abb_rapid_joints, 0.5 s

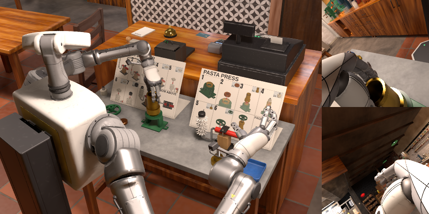R joints -33 53 38 128 -117 2 -106, 453 -436 447, 79 62 2, 55 -72 43, 104, tips 9 -10 133, 25 112 135, 7 113 135, -11 113 131. L joints 58 51 -48 86 108 -84 -69, 636 219 176, -1 1 -100, 35 94 1, 47, tips 13 -18 134, 26 -81 135, 7 -82 135, -11 -46 60. Torso joints 807. Base. Camera -428 -936 1174, 58 59 -56, 69 -72 -6
T_ROB_R: MoveAbsJ [-32.8,53.1,37.6,127.8,-116.9,2.2,-105.9], vmax, fine, tool0;
T_ROB_R: g_MoveTo 103.7;
T_ROB_R: Set_thumb [8.8,-10.0,133.1];
T_ROB_R: Set_index [24.9,112.3,134.9];
T_ROB_R: Set_middle [6.5,112.7,135.3];
T_ROB_R: Set_ring [-11.4,113.1,131.3];
T_ROB_L: MoveAbsJ [57.6,50.6,-48.4,85.8,108.4,-84.3,-69.2], vmax, fine, tool0;
T_ROB_L: g_MoveTo 46.9;
T_ROB_L: Set_thumb [13.3,-18.4,133.9];
T_ROB_L: Set_index [25.7,-81.4,135.5];
T_ROB_L: Set_middle [6.9,-81.7,135.3];
T_ROB_L: Set_ring [-10.7,-46.2,60.0];
Set_torso [807.1];
Set_base [0.0,0.0,0.0];

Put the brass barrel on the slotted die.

T_ROB_R: MoveAbsJ [-32.9,53.1,37.9,128.0,-116.8,2.2,-105.9], vmax, fine, tool0;
T_ROB_R: Set_index [24.9,112.2,134.9];
T_ROB_R: Set_ring [-11.4,113.0,131.4];
T_ROB_L: MoveAbsJ [68.5,42.4,-59.8,72.4,112.3,-104.8,-105.9], vmax, fine, tool0;
T_ROB_L: g_MoveTo 34.0;
T_ROB_L: Set_thumb [13.2,-18.1,134.0];
T_ROB_L: Set_index [26.2,-81.7,135.5];
T_ROB_L: Set_middle [6.9,-81.6,135.3];
T_ROB_L: Set_ring [-10.7,-46.1,60.4];
